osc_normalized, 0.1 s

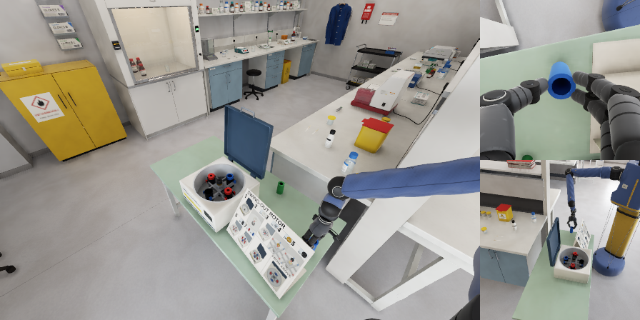R 518 -467 124, 0 0 -100, -30 96 0, 34, tips 0 -29 176, 15 28 178, -15 28 178. Base. Head -11 40. Camera 139 -26 1024, 75 -14 -65, -19 -98 0

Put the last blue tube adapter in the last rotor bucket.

[0.000, -0.001, 0.003, 0.000, 0.000, 0.000, 0.74, 0.000, 0.000, 0.000, 0.000, 0.000, 0.000, 0.000, 0.000, 0.000, 0.000, 0.000, 0.000, 0.000, 0.000]
